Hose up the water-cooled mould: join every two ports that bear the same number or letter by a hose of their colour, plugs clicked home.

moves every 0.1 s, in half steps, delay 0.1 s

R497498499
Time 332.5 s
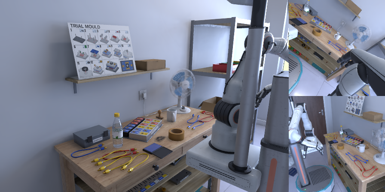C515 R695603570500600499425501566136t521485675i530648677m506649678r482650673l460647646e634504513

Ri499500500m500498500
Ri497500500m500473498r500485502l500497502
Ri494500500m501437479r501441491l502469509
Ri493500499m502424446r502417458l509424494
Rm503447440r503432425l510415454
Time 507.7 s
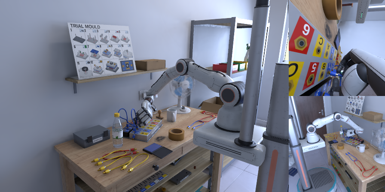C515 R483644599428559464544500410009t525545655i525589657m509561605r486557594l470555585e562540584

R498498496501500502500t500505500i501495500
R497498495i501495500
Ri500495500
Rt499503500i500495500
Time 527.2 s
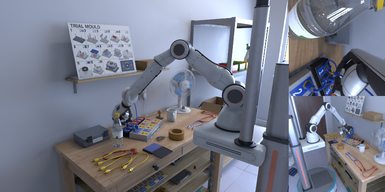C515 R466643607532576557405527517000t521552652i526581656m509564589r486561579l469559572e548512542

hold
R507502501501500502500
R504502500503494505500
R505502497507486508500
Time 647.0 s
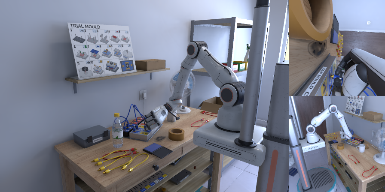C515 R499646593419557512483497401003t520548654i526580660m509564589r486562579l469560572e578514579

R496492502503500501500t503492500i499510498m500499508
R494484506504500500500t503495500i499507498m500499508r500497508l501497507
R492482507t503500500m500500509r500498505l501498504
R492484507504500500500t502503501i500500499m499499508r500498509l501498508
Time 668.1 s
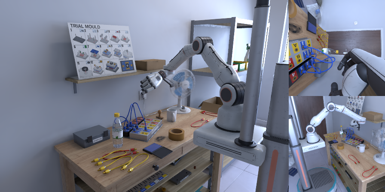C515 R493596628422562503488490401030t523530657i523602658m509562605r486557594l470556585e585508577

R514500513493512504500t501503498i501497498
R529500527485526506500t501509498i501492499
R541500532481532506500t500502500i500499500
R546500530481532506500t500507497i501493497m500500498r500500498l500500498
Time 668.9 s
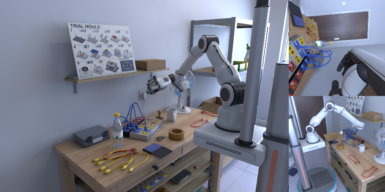C515 R507597638421559517458468415020t524536654i525594656m509562605r486557593l470555584e594505578

R559504520481530506500t500504500
R558506518481528506500t500508497i501491497m500500498r500500498l501500498
R555508520481528506500t501517493i503482492m500499495r500500496l501500496
R551508527480530509500t500499500i500499500m499500500r501500500l501500500
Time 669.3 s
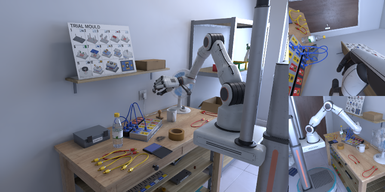C515 R520598643423559525443453433011t524543654i525590656m509562605r486557594l470556585e602503578

R549506528480530509500t500494503i499508504m500501503r500500502l500500502
R549508528480528509500i498511505m500501503
R548508526482528508500
R548508526480530509500
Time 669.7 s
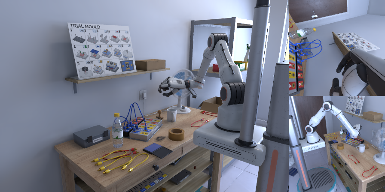C515 R531600650426558533434440455011t524543654i525590656m509562605r486557594l470556585e608503579

R549508528481530511500
R549510530482528510500
R549512530482530510500
R549512530481530511500
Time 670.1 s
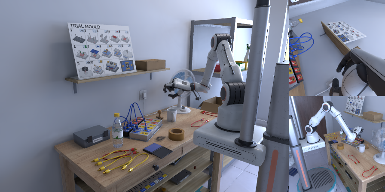C515 R542602657429558540431430480012t524542655i525591657m509562605r486557594l470556585e612504580

R547512531481530511500
R549512535482532508500
R549514535483532507500
R550514532483530507500
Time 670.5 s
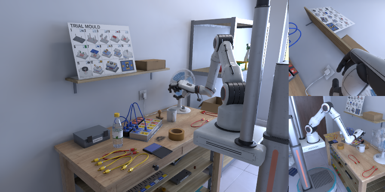C515 R553605665435560547436424507012t524542655i525591657m509562605r486557594l470556585e616505581

R550516532482530508500
R550518532482532508500
R551520531482532505500
R553522530482532505500
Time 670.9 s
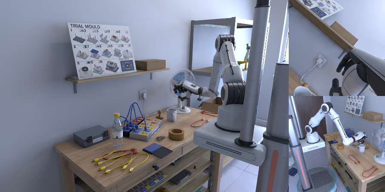C515 R564609673442563552445423532012t524542655i525591657m509562605r486557594l470556585e619505581

R552522528483532507500
R554526527482532505500
R556526524482532505500
R558526523481532506500
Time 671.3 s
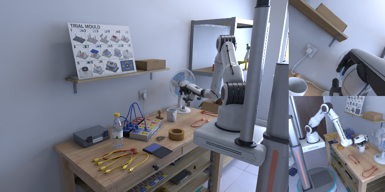C515 R576615680451568555460426554012t524542655i525591657m509562605r486557594l470556585e620506581

R557528521481532506500
R559528520482532505500
R560530517483532507500
R561530515483532507500
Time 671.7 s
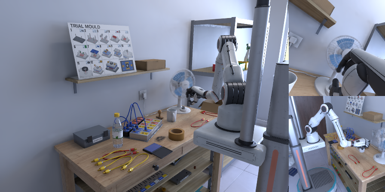C515 R590622686460573555479434572012t524542655i525591657m509562605r486557594l470556585e622506581

R562532516482532505500
R563532520482532505500
R565532526482532505500
R563532532482534505500
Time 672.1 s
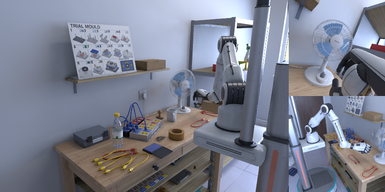C515 R604630690469578553501444583012t524542655i525591657m509562605r486557594l470556585e623507583

R559532536482532505500
R558530539483532507500
R557530537482532508500
R553528535482532510500
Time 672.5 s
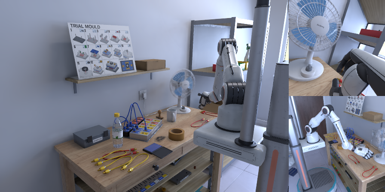C515 R619638698476584549525457587012t524542655i525591657m509562605r486557594l470556585e624511585

R550528532483530511500
R544528526485528510500
R537526518485526510500
R528518510490520510500
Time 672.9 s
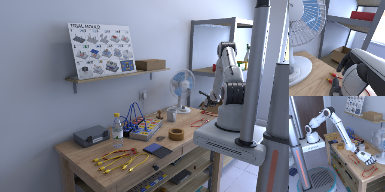C515 R630646704477588542548472583012t524542655i525591657m509562605r486557594l470556585e625516589

R515508503494512506500
hold
hold
hold
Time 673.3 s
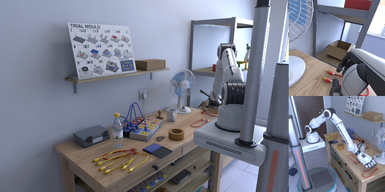C515 R634649706476589539557480580012t524542655i525591657m509562605r486557594l470556585e625518590

R492514507503496501500
R484528516504490503500
R482538517502488504500
R484534516502490504500
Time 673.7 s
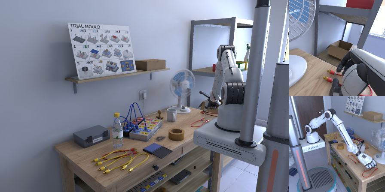C515 R632652707474588539554480581012t524542655i525591657m509562605r486557594l470556585e626521592

R487532509502494504500
R493524504
R496520502
R496512502502500499500
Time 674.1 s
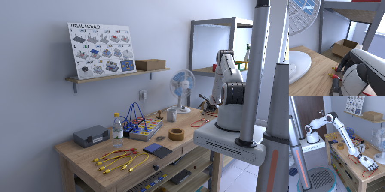C515 R629660710471588538550480584012t524542655i525591657m509562605r486557594l470556585e626528596

R496506497
R496504493498498501500
R495506491496494502500
R495506491496494502500t499497501
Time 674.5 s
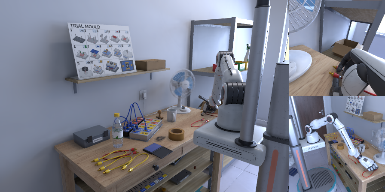C515 R629661710470588538550480584011t525544654i525591657m509562605r486557594l470556585e626529596

R496506493498496501500
Rt499495502
Rt498495502
hold
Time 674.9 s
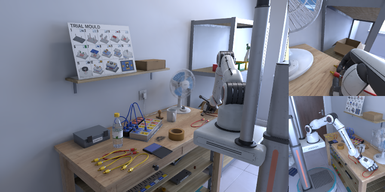C515 R628662710468588536547482586010t525545653i525591657m509562605r486557594l470556585e627530596

Rt498500502i500497500
R501504497t499503502i501495500
R503502501t499503501i500495500
Rt499503501i501495500
Rt499502500i501495500
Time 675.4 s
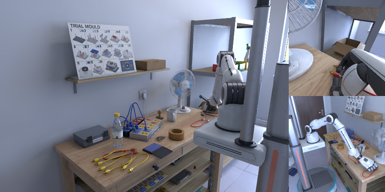C515 R628661710468588535547482586006t526547654i525587657m509562605r486557594l470556585e627530596

Rt499502501i501495500
R499502498t499503500i500495500
Rt499503500i499500499
Rt499502498i500496497m500500499r500500499l501500499
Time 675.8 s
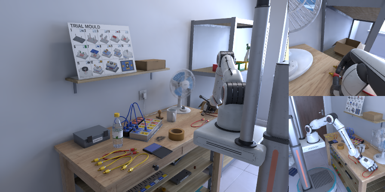C515 R629661710468588536547482586001t525549655i526582657m509562605r486557594l470556585e627530596

Rt500506496i501492495m500500496r500500496l501500496
Rt500509495i502488494m500500495
Rt501508497i502491496m500500495r500500496l501501496
Rm500500495r500500496l501501496
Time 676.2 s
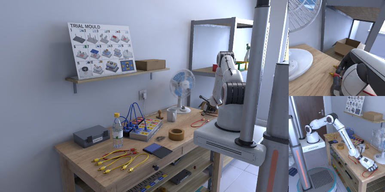C515 R628662710468588536547482586000t525550653i526580656m509562602r486557591l470556582e627530597

Rt500508497m500500496r500500496
Rm500500496r500501496l500501497
R499492498m500500496r500501496l500501497
R499482498
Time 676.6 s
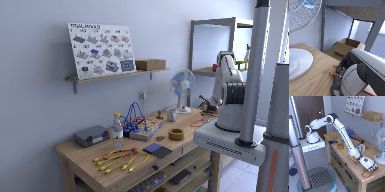C515 R629662710468588536547482586000t525550654i527580656m509562596r486557586l470557577e627530597

R499470498t501509496i501491496m500501497r499501497l500501497
R499468498t500506498i500494498m500501497r499501497
R499480498t500505499i500495499m500501497r500502498l500501498
R499490498i501495498m500501498r500502498
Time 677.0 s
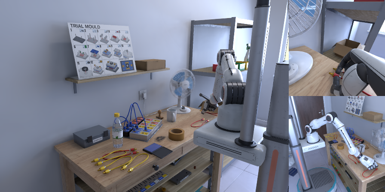C515 R628657710468588536547482586000t525550654i526580656m509563591r486558582l469559574e627526595

hold
Rr499502499l500500499
hold
hold
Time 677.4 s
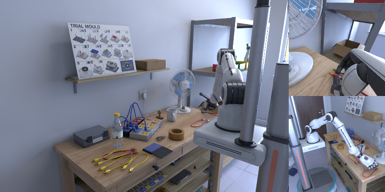C515 R628656710468588536547482586000t525550655i526580657m509564590r485561580l469559572e627526595

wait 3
R493482492t501508496i501492495m500500501r500500501l501500501
R486464487t502513493i503487492
R482448485t502516492i503485491
R479444482m500500499r500500499
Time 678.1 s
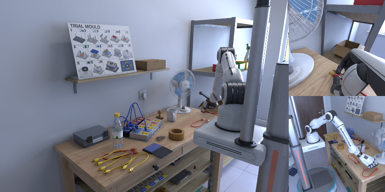C515 R627653709468588536547482586000t525550654i526580657m509564590r486561581l469559573e626522593

R474444478499502498500t502518491i503483490l500500499
R468446474
R463452470500502500500t502519490i504482489m500500501l501500500
R462458468500504500500i504481489m500500502r500500501l501500501
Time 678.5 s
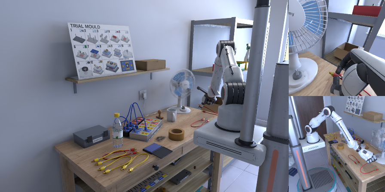C515 R621641705470588537548481585000t525551654i526580657m509564589r486561580l468559572e622512586

R459458468t502520490m500499502r500499502l501499502
R457458467499502498500i504480488m500499502
R457460467499504498500t502521489
R457460467499504498500i504479487l501500501
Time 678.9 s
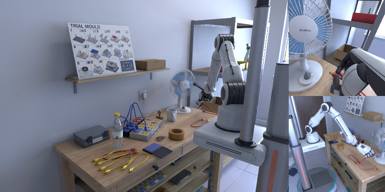C515 R613632698471588538551481584000t525551654i526580657m509563592r486560582l469558574e616503579

R457460467499504498500t502522488
R457462467499504498500i503478486
R456462465
R456460465499502498500t503523487i504477485
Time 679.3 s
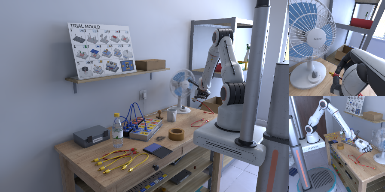C515 R604624691474588539554480582000t525551654i527580657m509563592r486560582l469558575e611496571

R458460466500504500500
R457460467500504500500t503524486i504476484m500501499l500500499
R457462467
R459462468499500498500t503526486r500501499
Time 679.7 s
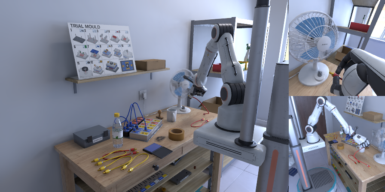C515 R595615684476588540556479580000t525551654i526580657m509563592r486560582l469558574e607490561

R459460468t503526485i505475483l501501500
R458460466
R459460468498500501500t503527484i505474482m500500499r500500499l501501499
R459458468
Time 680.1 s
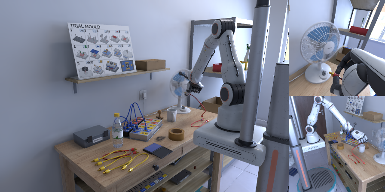C515 R586607677477589540557479580000t525551654i526580657m509564591r486561581l469559574e605485552

R460458469
R459456470t504528483i506473481m500500499
R460458469
R462458468t504529482i506472480r499501499
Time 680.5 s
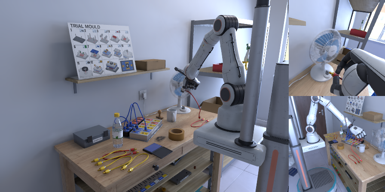C515 R577598670477589540557479579000t525551654i526580657m509564590r486560581l469559573e604482543

R462456468
R461454471
R462454473
R464454472
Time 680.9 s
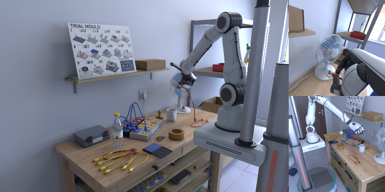C515 R569589663477589540557479579000t526551654i526580657m509564590r485561580l469559573e605480534

R467454473
R466452475
R470456478
R479464482
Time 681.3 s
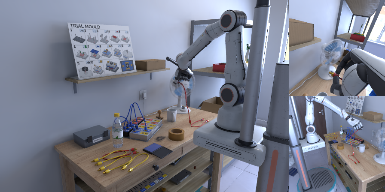C515 R561579657477589540557479579000t526551655i526580657m509564590r485561580l469559573e607478527

R488478491
R496492497
Rt504528483i506473482m500500499r500500499l500500499
Rt503524486i505477485m500501497r500501497l499501498
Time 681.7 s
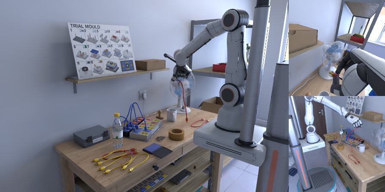C515 R557574655477589539557479580000t526551655i526580657m509564590r485561580l469559573e608478525

Rt502520489i504480488m500501496l500501497
Rt501516491i503484491m500501497r500501497l500501498
Rt501514493i503487493m500501500r500501499l501500500
R503500501m500500502r500500501
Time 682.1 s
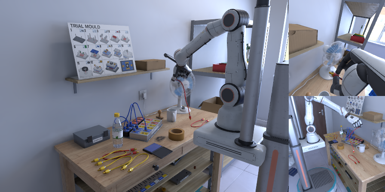C515 R558574655477589539557480580000t526551655i526580657m509565586r486562577l468560570e609478525

hold
hold
Ri501486492m500499501l501499501
hold
